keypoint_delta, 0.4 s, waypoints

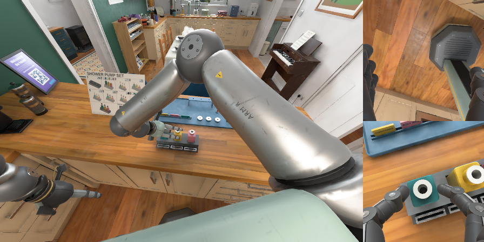R -100 528 413, 23 78 58, 94 -2 -35, 37, tips 0 -28 145, 23 102 130, 0 27 147, -23 98 133. L -403 551 82, 0 100 0, 98 0 22, 126, tips 0 76 145, 23 -74 147, 0 -74 147, -23 -74 147. Base. Camera 1589, 0 75 67, 100 0 0

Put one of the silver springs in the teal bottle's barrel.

R527462517510500496490501504t500505500i500501500m500495500r500505496 L500500500 B500500500
